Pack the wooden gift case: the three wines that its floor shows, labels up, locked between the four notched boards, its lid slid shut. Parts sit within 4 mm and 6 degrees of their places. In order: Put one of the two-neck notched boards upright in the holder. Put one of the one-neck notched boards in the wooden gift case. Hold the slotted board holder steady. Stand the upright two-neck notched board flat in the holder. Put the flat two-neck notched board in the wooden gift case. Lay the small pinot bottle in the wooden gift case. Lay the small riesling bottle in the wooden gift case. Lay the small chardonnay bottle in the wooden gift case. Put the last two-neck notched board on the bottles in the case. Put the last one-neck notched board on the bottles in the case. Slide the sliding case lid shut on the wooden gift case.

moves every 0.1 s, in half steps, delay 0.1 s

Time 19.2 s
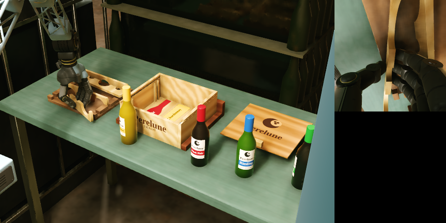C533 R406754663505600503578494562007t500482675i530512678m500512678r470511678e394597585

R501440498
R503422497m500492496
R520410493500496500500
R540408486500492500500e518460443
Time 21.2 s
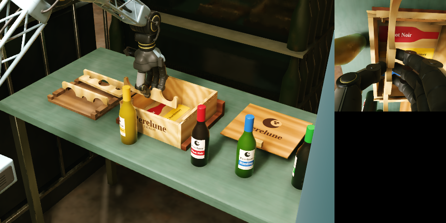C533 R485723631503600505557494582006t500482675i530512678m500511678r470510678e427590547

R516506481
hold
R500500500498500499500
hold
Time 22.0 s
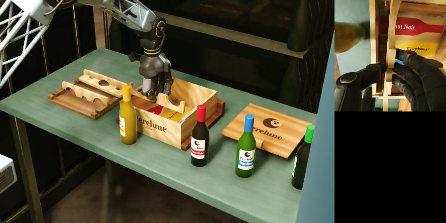C533 R488726628505600506554492584006t500482676i530512678m500511678r470510678e429591545

R501556503492498503500t500510496i500495498r500493497
R501548503486500509500m500496498
R503530503480500512500
R500520504480500513500t500509496i500495498r500494497
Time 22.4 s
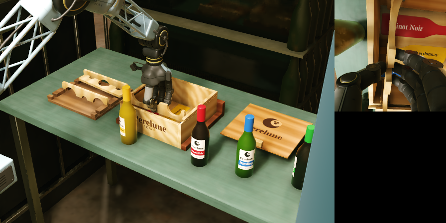C533 R489736628501600499552501585007t500482676i530513678m500512678r470510678e433598550

R501520503480502513500t500509497e527554534
R504520501477502515500m500496499r500494498
R501518503477500515500
R500520504478500513500i500496499
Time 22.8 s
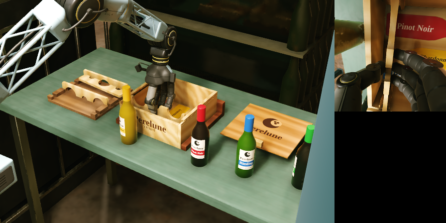C533 R489740628491598483552520583008t500481676i530512678m500511678r470510678e438609558

R501524503478500513500m500497499
R503530503478500513500
R503534503478500513500
R501542503480500513500
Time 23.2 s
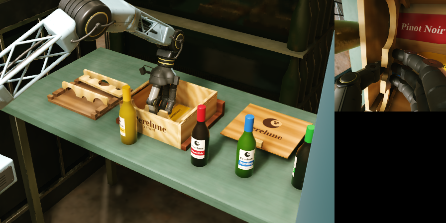C533 R489745629481593468549537579009t500479677i530511677m500511678r470509677e442623567

R501548503480500512500i500499500m500499500r500496499
R501548503486500507500
R499538502491500505500r500499500
R501522498
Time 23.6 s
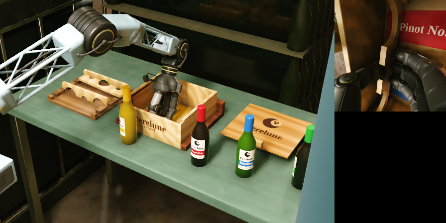C533 R489754629475587458546549574010t500477678i530512678m500510677r470508677e444639575

R501508498
hold
hold
R498504499t500511495i500499500
R499506502t500504499i500499500r500499500
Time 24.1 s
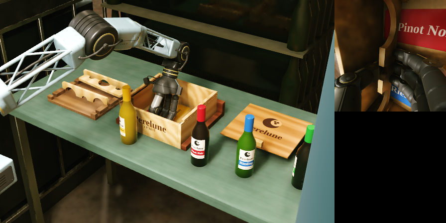C533 R489756629474587457546550573010t500477678i530511677m500510677r470509677e445642576

R499504502t500499500i500501500m500501500r500501500
R499500502
R499492502t500500499i500502500m500502500r500502500
R500484500t500500499i500502500m500502500r500502500
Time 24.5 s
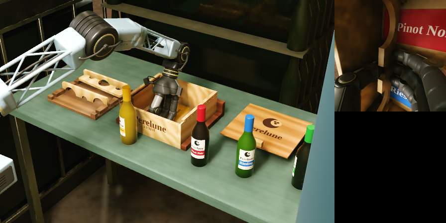C533 R489756629474586457546550573013t500475678i530512677m500511677r470510677e445643576

R502468501t500498499i500504500m500504500r500503500
R501450503t500495499i500509501m500509501r500509501
R502428505t500493498i500511501m500512501r500513501
R502410505t500493499i500513501m500514501r500515501
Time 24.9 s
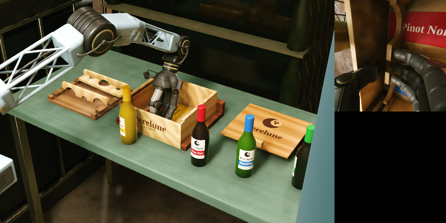C533 R490750630474586457546550573019t500473677i530516677m500515677r470513677e444639576

R504398506t500492499i500512501m500513500r500514500
R503398508499504497500t500491499i500512500m500513500r500513500e487460489
R497412514501514492500t500490500i500512500m500512500r500513500e486456486
R491428518503526486500t500489500i500512500m500512500r500513500
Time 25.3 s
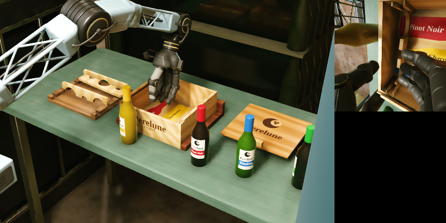C533 R490726632475587458548549572047t500463676i530532678m500533678r470532678e441630574

R482444523504530484500t500488500i500512500m500512500r500512500
R478458528505532483500t500488500i500512500m500512500r500512500
R475470535505532483500t500487500i500512500m500512500r500512500
R472476538504532484500t500487500i500512500m500512500r500512500
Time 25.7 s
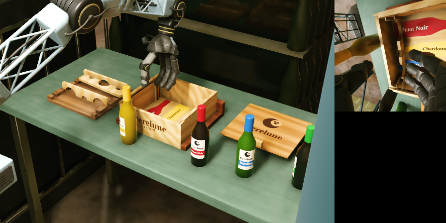C533 R487715637478591466569539560073t500450676i530546678m500547678r470547678e436619572

R470482542504532484500t500487500i500512500m500512500r500512500
R466488547504534484500t500487500i500512500m500512500r500512500
R462494552504534484500t500491500i500509500
R461500555504532484500t500496500
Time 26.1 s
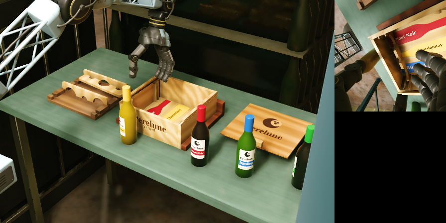C533 R480712647481595474586529542102t500436676i530561678m500561678r470561678e429614574

R458508557504532484500
R457512558504532484500
R457518560506532485500
R453522563506534485500
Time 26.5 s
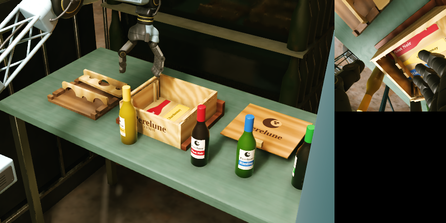C533 R472714658486597479596519522107t500434676i530564678m500564678r470564678e422611579

R453528563505534487500
R453534565505532487500e471510529
R453542563507534488500
R454546561507534488500
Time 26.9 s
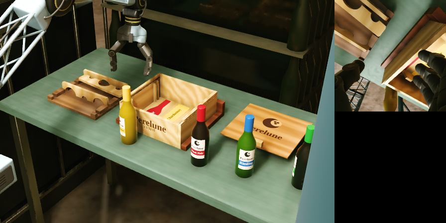C533 R461721674492599486600507495107t500434676i530564678m500564678r470564678e415613586

R455550560507534488500
R454554561509534488500
R459558555510532491500
R464556548510530491500
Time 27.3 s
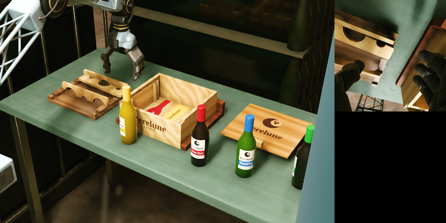C533 R452731685497600491596500472107t500434676i530564678m500564678r470564678e407618594

R473546536507524492500
R481532525504516495500
R491514512503508497500
R497504503
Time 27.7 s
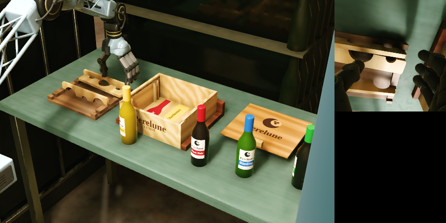C533 R446741694502600496589497455107t500434676i530564678m500564678r470564678e402623600

hold
hold
R501518498502500501500t500503500i500499500m500499500r500499500
R501536498504500500500t500502500i500499500m500500499
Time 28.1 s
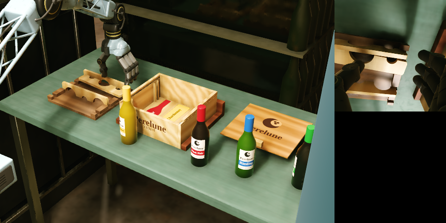C533 R446742694502600497589497454107t500434676i530564678m500564678r470564678e401622600

R501550498t500505500i500498500m500498500r500498500
R500548500t500501500i500498500m500498500r500498500
R500540500t500501500i500499500r500499500
R503528499t500504500i500497500m500497500r500497500
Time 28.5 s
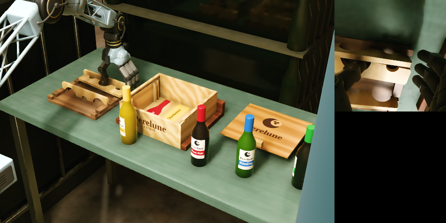C533 R446752694502600498589497454102t500437676i530562678m500562678r470562678e403626602

R503516499t500498500i500501500m500499500r500499500
Rt500502500i500498500m500498500r500498500
Rt500499500i500499500m500501500r500501500
Ri500499500r500501500
Ri500499500m500498500r500498500
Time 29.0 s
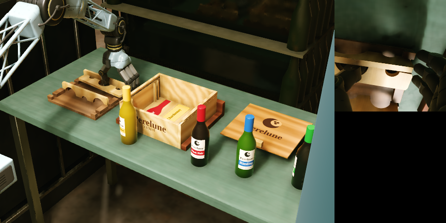C533 R446755694502600499589497454100t500438676i530561678m500560678r470561678e403628603

R498498499501498498500t500504500i500495500m500494500r500494500
R498496499t500507500i500492500m500491500r500491500
R498496499501500498500t500510499i500490500m500495500r500495500
R500500500i500501500m500495500r500495500
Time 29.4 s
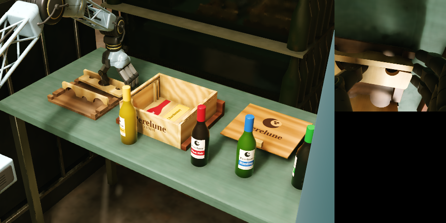C533 R446754694503600499589497455091t500441676i530557678m500555678r470555678e403627602

Rt500497500i500501500m500499500r500499500
Rt500499500i500498500m500498500r500495500
Rt500504500i500494500m500496500r500493500
Rt500505500i500495500m500497500r500495500
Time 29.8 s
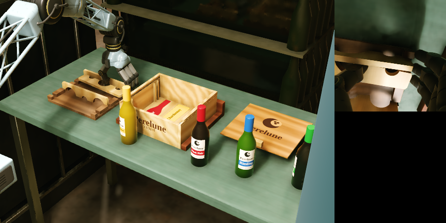C533 R446754694504600499589496455090t500441676i530557678m500554678r470555678e402627602

Rt500507500i500494500m500495500r500495500
R498498499t500508500i500494500m500494500r500493500
R498486499t500508500r500492500
R496472499t500509500i500494500m500494500r500491500
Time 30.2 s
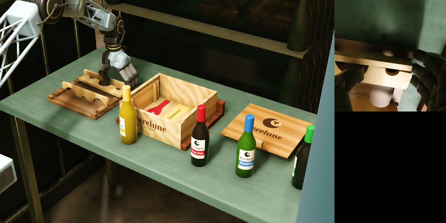C533 R446754694504600499589496455086t500443676i530554678m500552678r470555678e402627602

R496456494t500510500i500495500m500495500r500490500
R495440491m500496499r500489499
R494420489506500496500i500496499m500496499r500488499e487436467
R490410487513500490500t500509499i500497500r500487499e475416455
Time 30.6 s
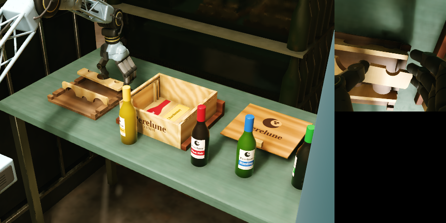C533 R445743693504600500589496455077t500445676i530547678m500544678r470555678e401621600

R488420487519500484500e459406451
R485442490526502478500e448410453
R483462489529502477500r500488500e439420459
R480472486529500475500t500507500i500501500m500500501r500489500e430434466
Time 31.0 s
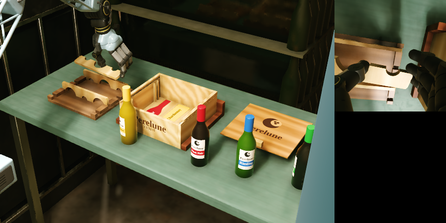C533 R443728691517597516588492453075t500445676i530545678m500543677r470555678e393602590

R481480484529500475500m500501501
R479490483527500476500t500506500i500502500
R481496484523500479500m500501500r500489500
R482502486520500482500i500501500r500488499
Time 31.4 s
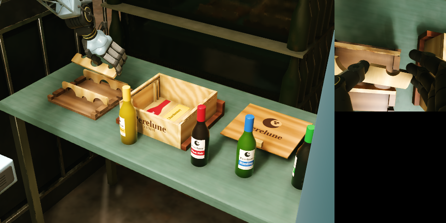C533 R439725688533587535586487451076t500445676i530546678m500544678r470556678e377590584

R484504487517500485500t500507500r500487499
R485508488516500487500t500508500i500499500m500499500
R486508486516498487500
R484510485516498487500t500509500
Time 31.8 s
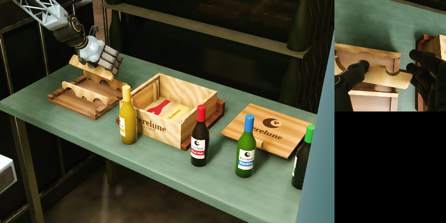C533 R436725685542578547585484450076t500445676i530546678m500544678r470555678e360589586

R484508485517500485500
R482514480519500484500e397542532
R477518476525498480500e403548533
R478524468529498477500e408560537
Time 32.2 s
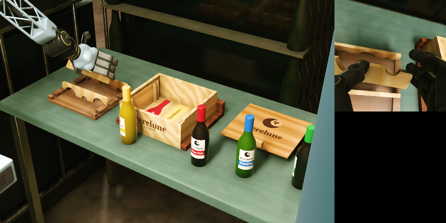C533 R432727682549566557584482449075t500445676i530546678m500543678r470555678e341594591

R478526463531498476500t500508500r500488500e408578543
R476528463531498476500
R475530460533498477500
R477532456533498477500
